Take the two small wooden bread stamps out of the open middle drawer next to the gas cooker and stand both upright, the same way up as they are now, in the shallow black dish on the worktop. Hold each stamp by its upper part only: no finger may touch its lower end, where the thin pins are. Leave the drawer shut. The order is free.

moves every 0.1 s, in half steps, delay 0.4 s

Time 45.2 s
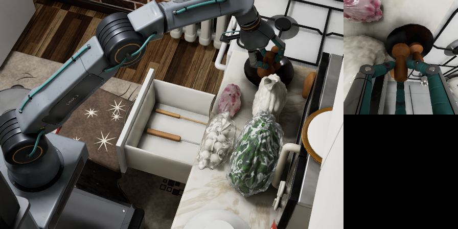C557 R567801495544590494557478579028t500478646i520511646m482510646e468748467

R498516500500500498500
R498514500
R498516500
R498516498
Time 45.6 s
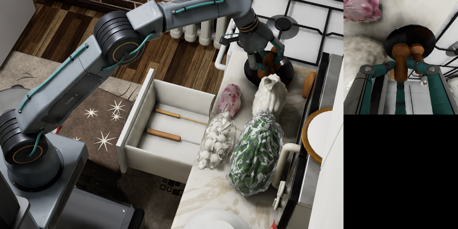C557 R567803495546589493556477579028t500478646i520511646m482510646e466747467

R498516498
R498512498
R498510500
R498510500i490490494m506497497
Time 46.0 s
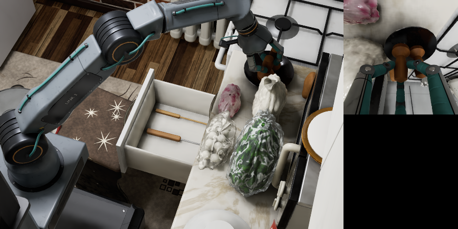C557 R567805495546588493556477579028t500478646i520511646m482510646e466746467

R498510500
R498510500
R498510500
R498512498
